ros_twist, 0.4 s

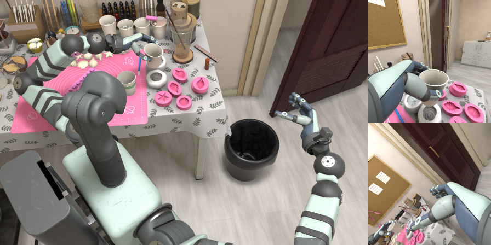R 534 -140 1021, -19 98 5, 97 19 -16, 81, tips 13 -10 103, 18 89 104, 3 90 105, -11 90 102. L 415 345 934, 46 -62 -63, -88 -41 -23, 49, tips 13 -11 104, 18 -73 106, 3 -71 105, -10 -68 102. Camera -24 -378 1701, 36 44 -82, 78 -63 0

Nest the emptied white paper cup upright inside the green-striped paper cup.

right_twist: {linear: {x: 0.000, y: 0.000, z: 0.000}, angular: {x: 0.00, y: 0.00, z: 0.00}}
right_gripper: {position: 0.081}
right_thumb: {thumb_x: 0.000, thumb_y: 0.000, thumb_z: 0.000}
right_index: {index_x: 0.000, index_y: 0.000, index_z: 0.000}
right_middle: {middle_x: 0.000, middle_y: 0.000, middle_z: 0.000}
right_ring: {ring_x: 0.000, ring_y: 0.000, ring_z: 0.000}
left_twist: {linear: {x: -0.182, y: 0.092, z: -0.023}, angular: {x: -0.35, y: 0.12, z: 0.02}}
left_gripper: {position: 0.034}
left_thumb: {thumb_x: 0.000, thumb_y: 0.000, thumb_z: 0.000}
left_index: {index_x: 0.000, index_y: 0.000, index_z: 0.000}
left_middle: {middle_x: 0.000, middle_y: 0.000, middle_z: 0.000}
left_ring: {ring_x: 0.000, ring_y: 0.000, ring_z: 0.000}
